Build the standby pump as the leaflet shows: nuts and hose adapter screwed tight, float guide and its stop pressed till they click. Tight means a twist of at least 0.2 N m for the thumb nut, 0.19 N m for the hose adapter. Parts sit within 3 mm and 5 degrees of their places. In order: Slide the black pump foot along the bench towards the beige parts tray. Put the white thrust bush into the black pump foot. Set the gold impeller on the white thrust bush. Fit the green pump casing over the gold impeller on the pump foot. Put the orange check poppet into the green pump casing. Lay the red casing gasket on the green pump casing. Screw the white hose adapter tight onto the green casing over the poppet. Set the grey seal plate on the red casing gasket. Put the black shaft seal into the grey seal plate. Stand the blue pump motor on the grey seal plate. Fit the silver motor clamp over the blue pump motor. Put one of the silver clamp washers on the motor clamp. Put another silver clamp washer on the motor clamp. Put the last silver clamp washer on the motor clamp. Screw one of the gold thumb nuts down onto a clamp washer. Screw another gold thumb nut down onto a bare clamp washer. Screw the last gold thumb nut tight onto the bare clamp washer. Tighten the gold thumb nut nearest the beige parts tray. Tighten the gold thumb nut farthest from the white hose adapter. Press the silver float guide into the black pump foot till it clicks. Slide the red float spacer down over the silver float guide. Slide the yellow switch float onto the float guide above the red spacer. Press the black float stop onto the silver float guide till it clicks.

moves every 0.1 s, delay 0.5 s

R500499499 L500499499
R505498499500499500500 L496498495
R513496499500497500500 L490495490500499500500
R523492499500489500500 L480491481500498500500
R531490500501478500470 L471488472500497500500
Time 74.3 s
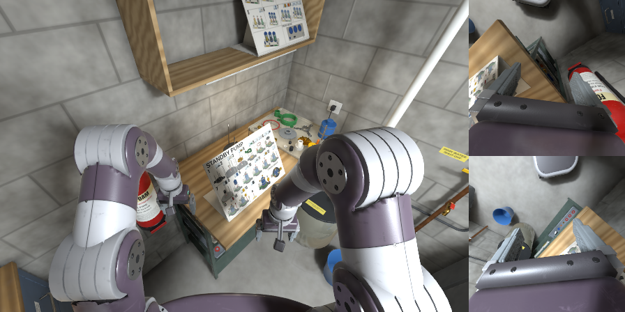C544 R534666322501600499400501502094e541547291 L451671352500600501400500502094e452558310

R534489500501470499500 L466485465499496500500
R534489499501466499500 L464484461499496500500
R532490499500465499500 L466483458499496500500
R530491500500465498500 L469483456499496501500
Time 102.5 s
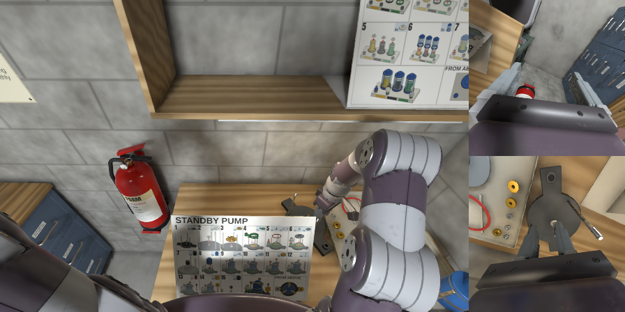C544 R586671343500600501413500451033e571558304 L405650279500600500404500472094e445539262

R544514467500511499500
R543516467500510499500
R542517467499509499500
R540516468499507499500
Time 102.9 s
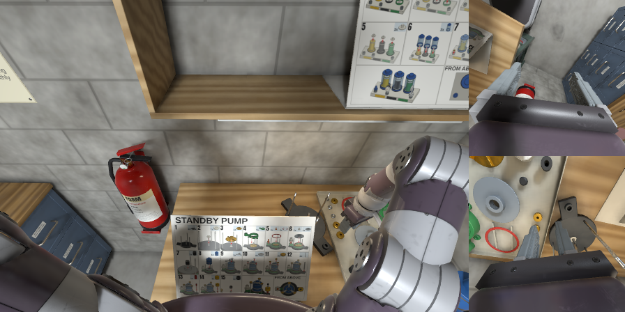C544 R605674330499600500406499466033e583560298 L405650279500600500404500472094e445539262

R536514471500505499500
R527510478
R518506485
R509503492
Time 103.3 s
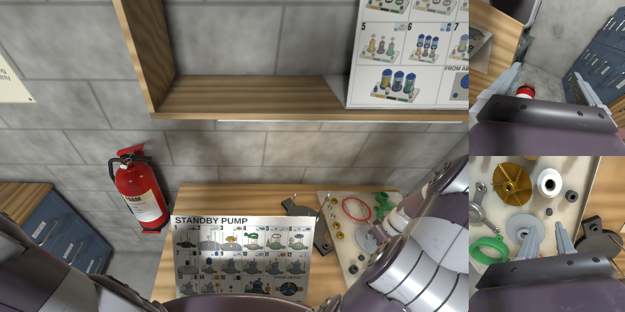C544 R623681317499600501402499482033e596566292 L405650279500600500404500472094e444539262

hold
hold
hold
hold
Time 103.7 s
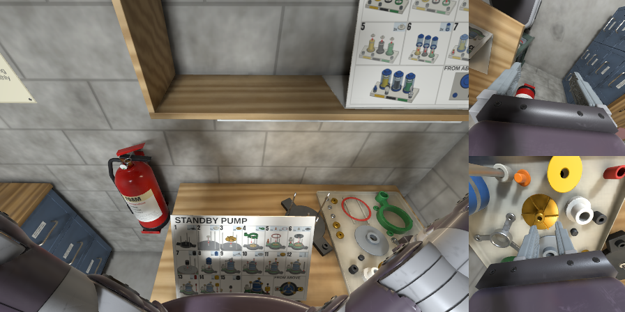C544 R636686306499600501401499488033e604571287 L404650279500600500404500472094e444539262

R499505500
R499511500
R499516500500500499500
R500518500
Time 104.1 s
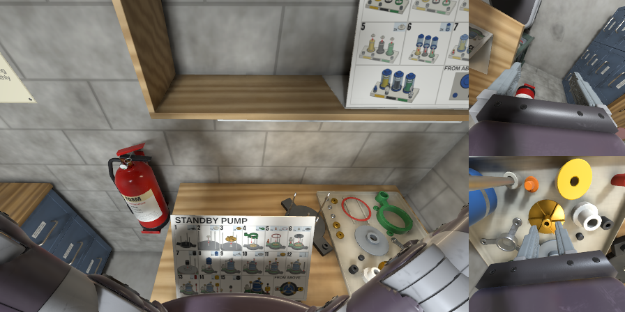C544 R638687305500600500401500488033e604571287 L405650279500600500404500472094e444539262

R499516499
R500512500
R499506500
hold
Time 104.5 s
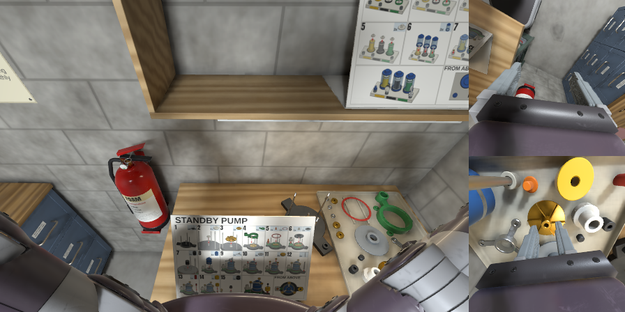C544 R638690305500600500401500488033e606574288 L405650279500600500404500472094e444539262

hold
R499499499500500500467
hold
hold
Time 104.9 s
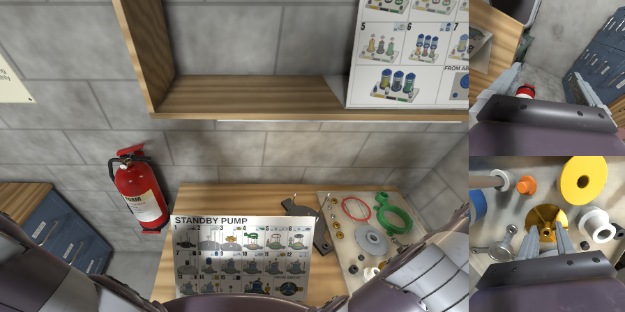C544 R638697305500600500401500488033e608579289 L404650279500600500404500472094e444539262

hold
hold
hold
R499491500
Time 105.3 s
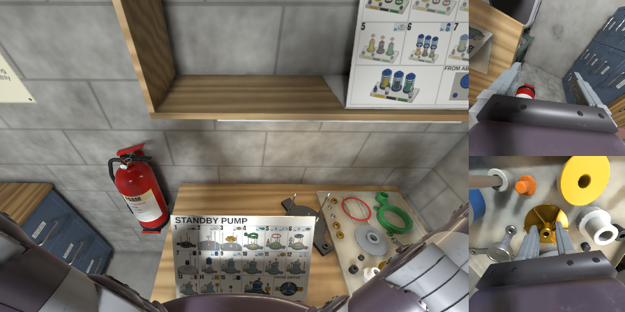C544 R638697305500600500401500488021e608579289 L404650279500600500404500472094e444539262

R498482501
R494471505
R487464509
R477464515
R468469521
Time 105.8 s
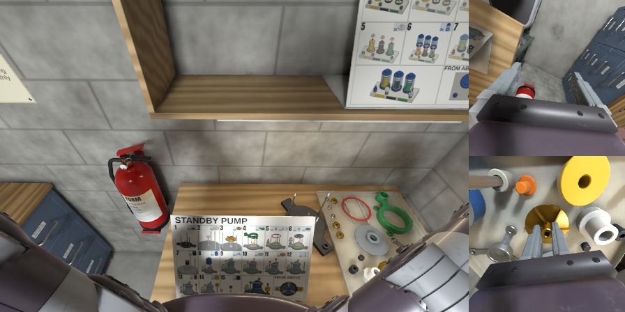C544 R638696305500600500401500488021e607578289 L404650279500600500404500472094e444539262

R462476526
R460481529500499501500
R459485529500494501500
R458487529500488501500
